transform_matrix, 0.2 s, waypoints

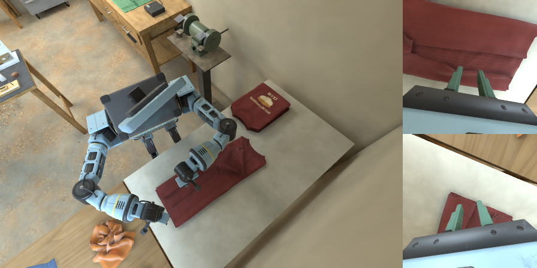R 594 -155 102, 3 2 -100, -72 -69 -4, 32. L 497 50 125, 0 1 -100, 8 -100 -1, 34. Base. Camera 819 49 1215, -45 16 -88, 45 89 -7
right matrix: 0.692 -0.721 0.030 0.594 -0.722 -0.692 0.025 -0.155 0.003 -0.039 -0.999 0.102; gripper: 0.032
left matrix: 0.997 0.081 -0.005 0.497 0.081 -0.997 0.011 0.050 -0.004 -0.011 -1.000 0.125; gripper: 0.034
base: 0.000 0.000 0.000

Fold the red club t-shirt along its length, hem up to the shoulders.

right matrix: 0.775 -0.631 0.030 0.599 -0.632 -0.774 0.040 -0.151 -0.002 -0.050 -0.999 0.099
left matrix: 0.998 0.069 -0.003 0.482 0.069 -0.998 0.001 0.015 -0.003 -0.001 -1.000 0.119
base: -0.001 0.000 0.000
